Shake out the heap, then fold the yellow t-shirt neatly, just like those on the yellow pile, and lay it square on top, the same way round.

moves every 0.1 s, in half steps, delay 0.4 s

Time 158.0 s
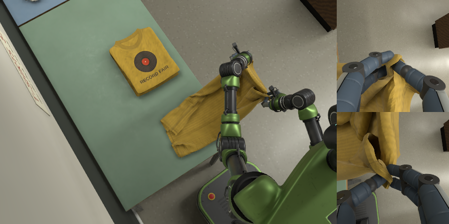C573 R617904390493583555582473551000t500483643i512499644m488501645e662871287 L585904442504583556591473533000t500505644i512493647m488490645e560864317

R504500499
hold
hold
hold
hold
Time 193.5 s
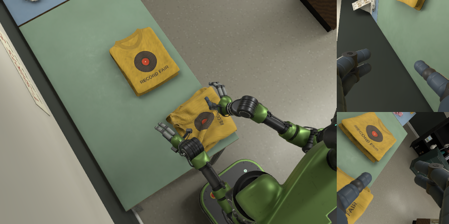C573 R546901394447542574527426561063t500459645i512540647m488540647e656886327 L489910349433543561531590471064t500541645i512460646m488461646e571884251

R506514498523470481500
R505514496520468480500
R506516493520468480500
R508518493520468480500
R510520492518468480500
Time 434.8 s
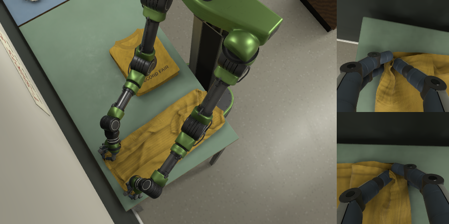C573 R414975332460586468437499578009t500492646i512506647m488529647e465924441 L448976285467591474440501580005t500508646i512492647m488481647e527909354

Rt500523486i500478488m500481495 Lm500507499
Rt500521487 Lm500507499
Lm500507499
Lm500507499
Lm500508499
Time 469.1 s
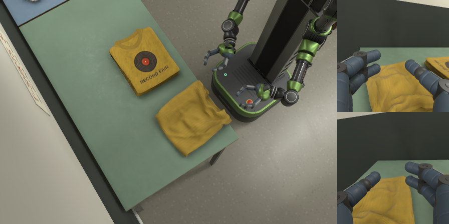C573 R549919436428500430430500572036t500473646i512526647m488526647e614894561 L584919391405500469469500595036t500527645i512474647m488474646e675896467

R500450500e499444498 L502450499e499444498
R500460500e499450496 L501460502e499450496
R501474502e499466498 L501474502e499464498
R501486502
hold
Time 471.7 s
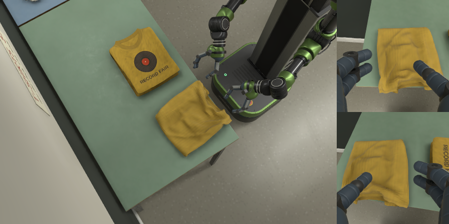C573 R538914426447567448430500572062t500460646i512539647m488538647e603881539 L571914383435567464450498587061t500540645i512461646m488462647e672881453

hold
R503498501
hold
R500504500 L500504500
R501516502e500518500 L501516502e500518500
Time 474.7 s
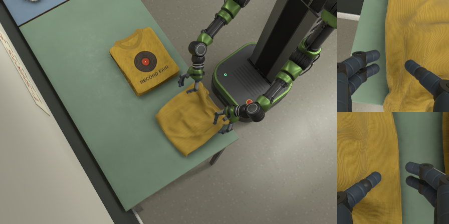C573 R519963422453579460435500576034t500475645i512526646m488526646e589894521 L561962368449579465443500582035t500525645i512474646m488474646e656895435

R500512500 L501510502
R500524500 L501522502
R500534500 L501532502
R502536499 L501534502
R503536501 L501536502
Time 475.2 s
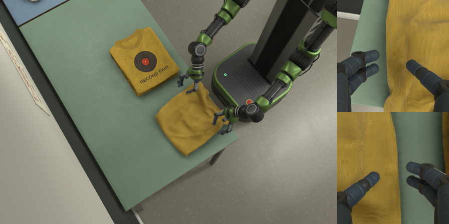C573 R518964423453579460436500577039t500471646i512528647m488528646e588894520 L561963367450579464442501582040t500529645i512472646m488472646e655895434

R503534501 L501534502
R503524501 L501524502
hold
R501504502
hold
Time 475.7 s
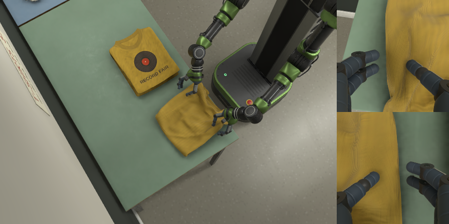C573 R518971422453579460436500577039t500471646i512528647m488528647e586893518 L561969367450579464442500582040t500529645i512472646m488472646e654894433

hold
hold
Rt500503500i500498500m500498500 Lt500498500i500502500m500502500
Rt500505500i500495500m500495500 Lt500495500i500504500m500504500
Rt500505500
Rt500505500i500495500m500495500 Lt500496500i500504500m500504500
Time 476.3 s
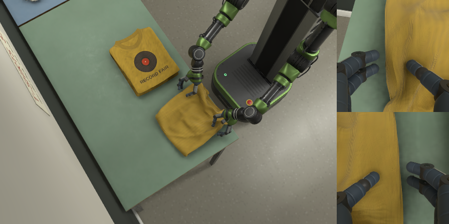C573 R518973422453579460436500577039t500471646i512528647m488528646e585893517 L561972367450579464442501582040t500529645i512472646m488472646e653894432

Rt500505500i500495500m500495500 Lt500496500i500504500m500504500
Rt500505500i500495500m500495500 Lt500496500m500504500
Rt500505500i500495500m500495500 Lt500496500i500504500m500504500
Rt500505500i500495500m500495500 Lt500496500i500504500m500504500
Rt500505500i500495500m500495500 Lt500495500m500504500
Rt500505500i500495500m500495500 Li500504500m500504500
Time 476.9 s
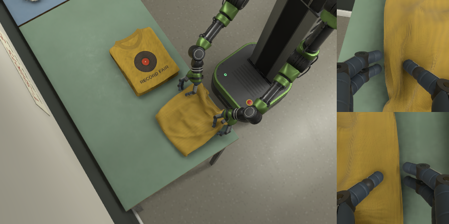C573 R518973422453579460436500577027t500478646i512522646m488522646e585893517 L561972367450579464442500582029t500523645i512477646m488477646e653894432

Rt500505500i500495500m500495500 Lt500495500i500504500m500504500
Rt500505500i500495500m500495500 Lt500495500m500504500
Rt500505500i500495500m500495500 Lt500495500i500504500m500504500
Rt500505500i500495500m500495500 Lt500495500i500504500m500504500
Rt500505500i500495500m500495500 Lt500495500m500504500
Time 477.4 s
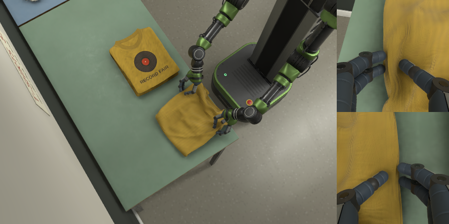C573 R518973422453579460436500577012t500485646i512515647m488515647e585893517 L561972367450579464442500582018t500517645i512482646m488483646e653894432

Rt500505500i500495500m500495500 Lt500495500i500504500m500504500
Rt500505500i500495500m500495500 Lt500495500i500504501m500504501
Rt500505500i500495500m500494500 Lt500495500m500504501
Rt500504498i500498499m500496498 Lt500494500i500505500m500505500
Rt500514493i500491495m500488494 Lt500493499i500507499m500507499
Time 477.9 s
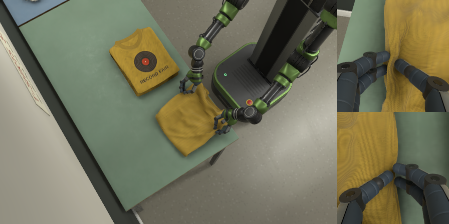C573 R518973422453579460436500577000t500493646i512508647m488508647e585893517 L561972367450579464442500582006t500510646i512487646m488488646e653894432

Rt500522488i500484492m500481491 Lt500497499i500507499m500508499
Rt500526485i500481491m500478489 Li500508499m500504498
Lt500493497i500505498m500506497
Ri500484491 Lt500483492i500511495m500513494
Lt500475487i500517491m500519491
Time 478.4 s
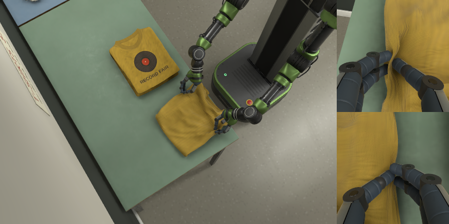C573 R518973422453579460436500577000t500495646i512504646m488507648e585893517 L561972367450579464442500582000t500507647i512490648m488490648e653894432

Lt500472483i500521489m500523489
hold
Li500520489
Lt500475485i500519490
hold
hold
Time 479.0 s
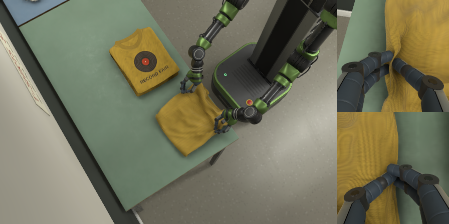C573 R518973422453579460436500577000t500497646i512500646m488506648e585893517 L561972367450579464442500582000t500507647i512492648m488491648e653894432

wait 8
R502488499 L501490502
R501478497 L498482501
R500468496 L496474501
R500468494 L496472500
R495474487 L490478495
R490484480 L484486491
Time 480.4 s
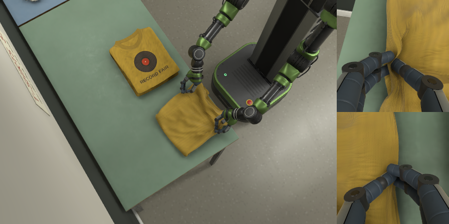C573 R518973422453579460436500577000t500497646i512500646m488506648e585893517 L561971367450579464442500582000t500505646i512493647m488493648e653894432

R486488473 L478492487
R485492471 L477494485
R485494471 L475494486
R486494473 L478494487
R491496482
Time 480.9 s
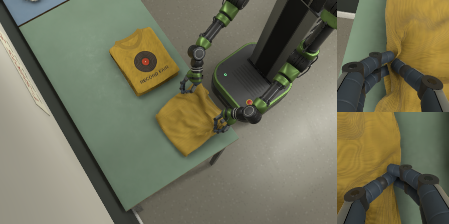C573 R517968419453579460436500577000t500497646i512500646m488506648e585893517 L559967366450579464442501582000t500505646i512493647m488493647e653894432

R494496489 L492496496
hold
hold
hold
hold
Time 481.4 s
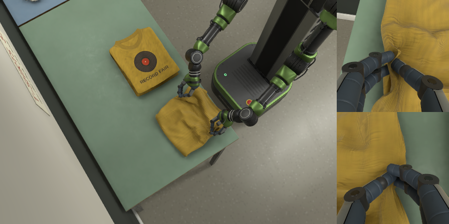C573 R514967414453579460436500577000t500497646i512500646m488506648e581891512 L554967363450579464442500582000t500505646i512493647m488493647e649893428

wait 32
R503506501 L503506501
R503514501 L503514501
R503520501 L503520501
R503520501 L503522501
R503514501
R503508503 L503508501
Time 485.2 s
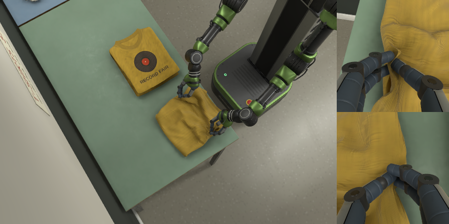C573 R514967414453579460436500577000t500497646i512500646m488506648e581891511 L554967363450579464442500582000t500505646i512493647m488493647e649893428

hold
hold
hold
hold
hold
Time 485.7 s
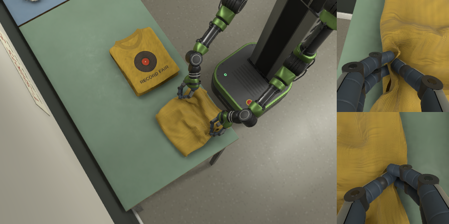C573 R514971413453579460436500577000t500497646i512500646m488506648e580890510 L554971363450579464442500582000t500505646i512493647m488493647e648892426

Rt500521487i500487492m500481490 Lt500478487i500517492m500518491
Rt500506494i500500497m500494495 Lt500492494i500505496m500506495
Rt500488499i500512500m500510499 Lt500511499i500490499m500491499
Rt500485500i500517501m500515500 Lt500516500i500484500m500484500
Rt500481501m500518500 Lt500521500i500483500m500483500
Rt500485501i500514501m500512500 Lt500513501i500489501m500489501
Rt500492501i500509501m500505500 Lt500506500i500496500m500496500
hold
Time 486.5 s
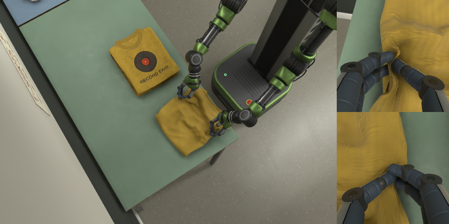C573 R514971414453579460436500577000t500495644i512503645m488507646e580890510 L554971363450579464442500582000t500506645i512492646m488492646e648892426

hold
Ri500501500
hold
hold
hold
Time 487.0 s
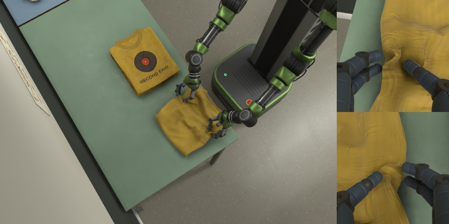C573 R514971414453579460436500577030t500476646i512522647m488523646e580890510 L554971363450579464442501582031t500524645i512477647m488477647e648892426

R500482504t500495500i500505500m500505500 L503480501t500505500i500495500m500495500
R498464507t500487500i500513500m500513500 L504464500t500513500i500487500m500487500
R499450509m500512500 L506450500t500512500
R504446511 L508446505499500503500
R529448519494498507500 L522448526495502508500
R557452528487496516500 L538452550489504517500
R581454534481494522500 L551454568484504525500
R593452538477494525500 L559452578481504529500
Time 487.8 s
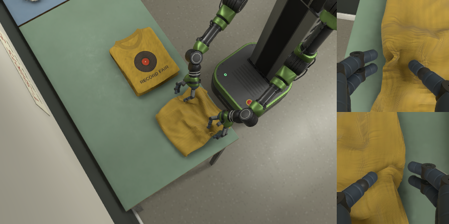C573 R514967414453579460436500577049t500466646i512532647m488532647e581891512 L555967363450579464442500582050t500534645i512468647m488468647e649893428

R596452539476494526500 L560452580481504529500
R595454537476494526500 L558454581481504529500
R592456536476494526500 L557456579481504529500
R587460534477494525500 L553460574481504529500
R563470526 L539470554486504520500
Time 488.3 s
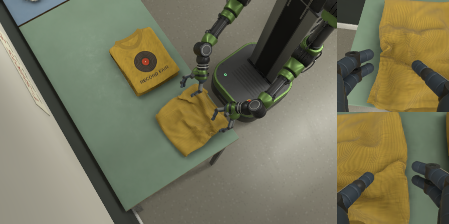C573 R525957419447570453434500575056t500463646i512536647m488536647e594895525 L562957372441570460444500583056t500537645i512464646m488464647e662896441

R536482516491498510500 L522482530492502512500
hold
L503498503
hold
hold
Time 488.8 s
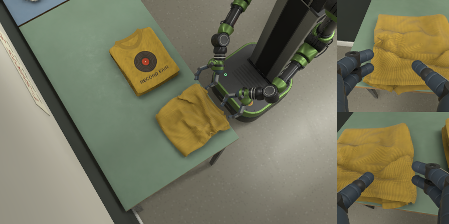C573 R542948425438552441431500572056t500463646i512536647m488536647e605895543 L572948387428552454446500584056t500537645i512464646m488464647e678894458

R491506486507500491500 L487506494507502489500
R479514474516500481500 L473514484514504480500
R466520461523502475500 L459520477517504470500
R461524459526502473500 L455524470520504467500
R461524457528504472500 L455524470519504465500
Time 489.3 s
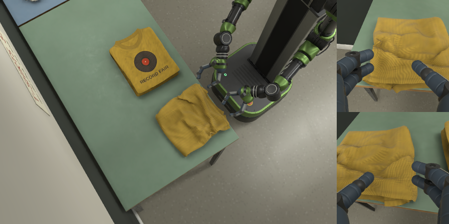C573 R544947426438550440431500572056t500463646i512536647m488536647e606895545 L573947388427550453446500584056t500537645i512464646m488464647e679894460

R461524459527504471500 L455522470521504464500
R463522458529502470500 L455522472521504464500
R464522460527502471500 L455522472521504464500
R463522458527502471500 L456522474519506465500
R464524460526502473500 L456522474520506467500
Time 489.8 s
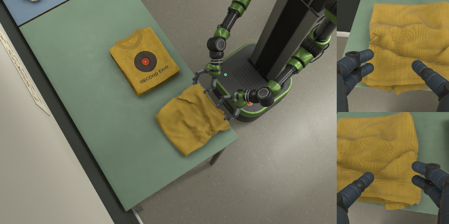C573 R538952419446567449431501573056t500463646i512536647m488536647e600896533 L566952384436567462449501586056t500537645i512464646m488464647e670896450

R472526470520502480500 L467528480514504475500
R484532485514502486500 L481532488509502484500
R493536494 L492536496505500492500
R497538499504500494500 L496536501502500495500
R498538501 L496538501502500495500
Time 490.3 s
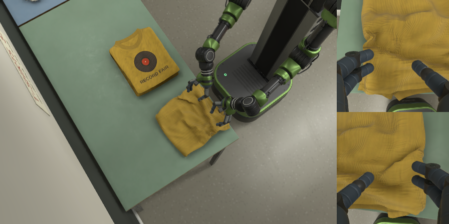C573 R531957411461585464433500574056t500463646i512536647m488536647e587893515 L557957378454585474452501588056t500537645i512464646m488464647e654895435

R496540500503500497500 L496540500
R496540500503500497500 L495542498502500495500
R495540498503500497500 L497540497
R497542499503500497500 L497540499503500497500
R497538499503500497500 L497538499503500497500
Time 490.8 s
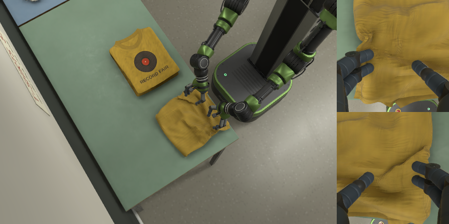C573 R529965408467590470433500574056t500463646i512536647m488536647e582890507 L554965377461590479453500588056t500537645i512464646m488464647e647893429

R498526501 L500528500
hold
R501508504
hold
Rm500502501
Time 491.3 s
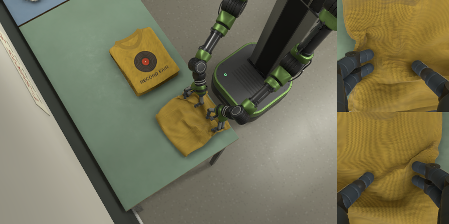C573 R528974408469591472433500574056t500463646i512536647m488536647e578887502 L553973376463591480453500588056t500537645i512464646m488464647e643891425

hold
Lm500499501
hold
Rm500503502
hold
Lm500498502
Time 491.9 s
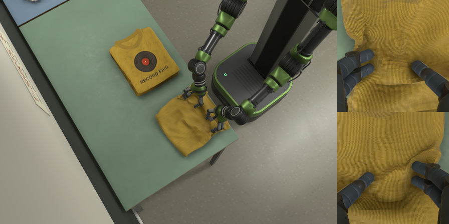C573 R527975408469591473433499574055t500463646i512536647m488535646e577886500 L553974376464591480453501588056t500537645i512464646m488465646e641890424

hold
Rm500504502
hold
R509506507 L507508506
R515506511 L512508508
R523506517m500504501 L518508513m500497501
R527508520 L520508514
R532508522m500503500 L523506515m500498501
R532508522 L523506517
R532508522 L523506517m500499501
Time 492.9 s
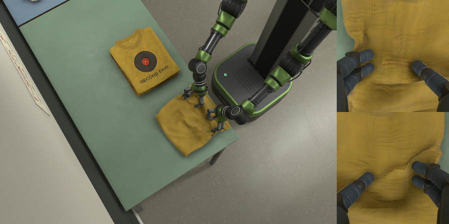C573 R528974408469591473433499574056t500463646i512536647m488536647e577887501 L554974376464591480453501588056t500537645i512464646m488464647e642890424

R529506521m500500501 L523506515
R522506518 Lm500500501
L512508508
R510508509m500499500
Rm500498500
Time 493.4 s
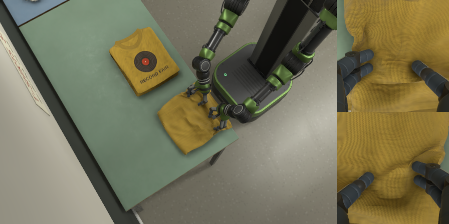C573 R533974411469591473433499574057t500463646i512536647m488539647e582889506 L557974378464591480453501588057t500537645i512464646m488463647e645892427

hold
hold
Lm500501500
Rm500498501
Rm500497501 L506504504t500497500i500503500m500504500
L507490506501498502500t500489500i500511500m500511500
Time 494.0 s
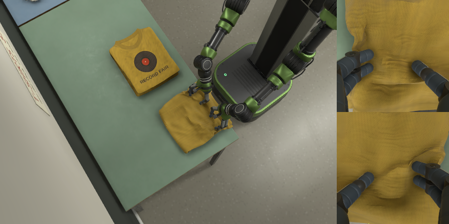C573 R535974412469591473433499574057t500463646i512536647m488538647e584890508 L558974379464591480453501588057t500537645i512464646m488463647e647892428

Rm500497500 L508470505498500507500t500492499i500506499m500506499
Rm500496500 L508454505497500510500t500483496i500513498m500514498
L508442504496500512500t500476492i500519495m500520495
L507438502495500510500i500518495
Rm500496500 L508440504493500511500t500507504i500497502m500497502
L515454507488508509500
L521472511483516506500
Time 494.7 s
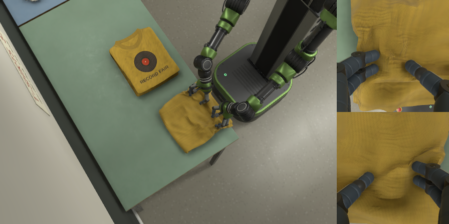C573 R535974412469591473433499574057t500463646i512536647m488537646e584891508 L559970379461590479453500588032t500523643i512475645m488474645e650893431

Rm500496501 L519486510484514502500
L511494507
Lt500501500
hold
Rm500495500
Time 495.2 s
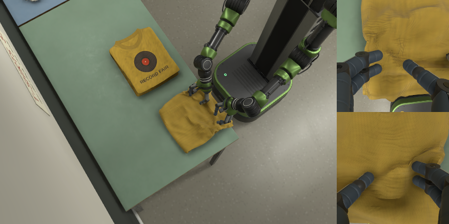C573 R535975412469591473433499574056t500463646i512536647m488537646e584891508 L562961380455585475457504590032t500524646i512476646m488476647e656895436

R501498502500500500500
hold
hold
hold
hold
R503502501m500498500
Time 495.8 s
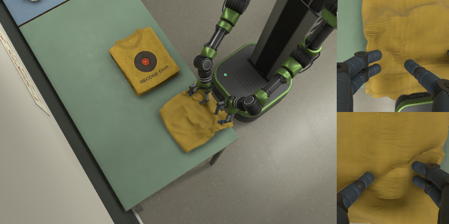C573 R535974413468591473433498574056t500463646i512536647m488536647e584891508 L563960381454585473459507591034t500526646i512476647m488475647e658895438

hold
Rm500499500
hold
Rm500499500 L508498505494506500500
Rm500499500 L519496512485516501500
Rm500500501 L530494519477524500500
Rm500500501 L536492523473528502500
L538492522470530500500
L538494522470530500500
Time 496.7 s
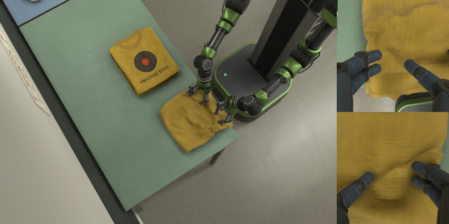C573 R535974412468591473433498574055t500463646i512536647m488535647e584891508 L563960381454584473460508591034t500526646i512476647m488475647e658895438

Rm500501500 L536494521470530500500
L536494521470530500500
L536494523470530500500
L538494522470530500500
Rm500501500 L538494522470530500500
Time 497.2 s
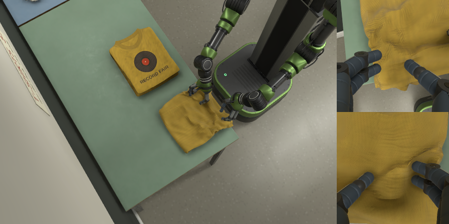C573 R535974412468591473433498574056t500463646i512536647m488535647e584891508 L569959384448579467477524594034t500526646i512476647m488475647e665896444

L538494522470530500500
L533500520470528499500
L528508517467526497500
L522514513464524496500
L520520514464522496500
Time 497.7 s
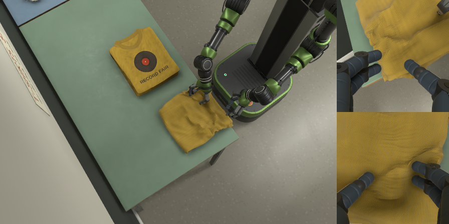C573 R535974412468591473433498574056t500463646i512536647m488535647e584891508 L576958388440571463496543590034t500526646i512476647m488475647e672895451

L519522512464520494500
L520522514466520494500
L519522512466520494500
L522522513466520494500
Rm500501501 L521522511464520494500
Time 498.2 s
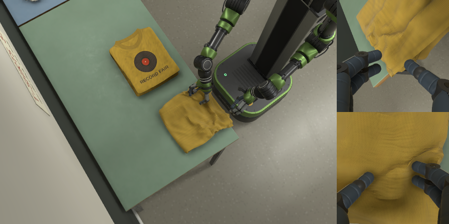C573 R535974412468591473433498574056t500463646i512536647m488536646e584890508 L582959391434563459513563577034t500526646i512476647m488475647e679894457

L521522511464520494500
L519522512464520494500
L519522512464520494500
Rm500502500 L520522514466520494500
L519522512466520495500
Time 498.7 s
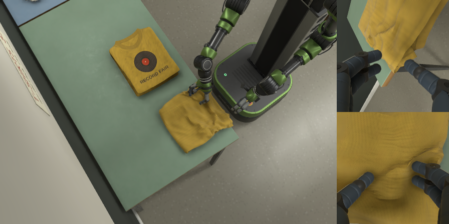C573 R535974412468591473433498574056t500463646i512536647m488536646e584890508 L586964393430555455525578557034t500526646i512476647m488475647e684893460

L517518511473516497500
L511510507482510498500
hold
hold
hold
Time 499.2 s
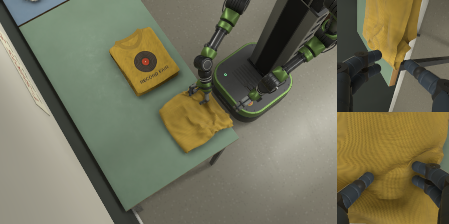C573 R535974412468591473433498574056t500463646i512536647m488536646e584890508 L589968395426547452535588532034t500526646i512476647m488475647e689891462

hold
Rm500502501 L495514498496500506500t500498500i500501500m500501500
L489528493492500514500t500494498i500503499m500504499
L484540491490500519500t500498500i500502500m500503500
L483546489488500519500t500495498i500503499m500503499
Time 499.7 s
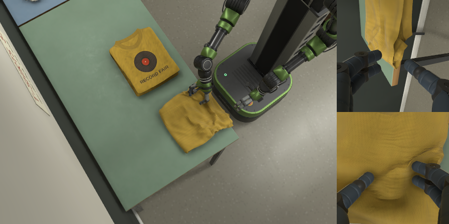C573 R535974412468591473433499574056t500463646i512536647m488536646e584890508 L591969396424544452537590523034t500526646i512476647m488475647e691891462

L484548491486500520500t500501500i500501500m500501500
L484544491486500520500
L490530495490500514500t500502501
L495516498
hold
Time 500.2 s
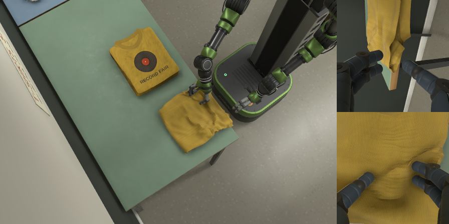C573 R535974412468591473433499574056t500463646i512536647m488536647e583890508 L588975394420535450529594519027t500522645i512478646m488478646e687892460

hold
hold
hold
hold
hold
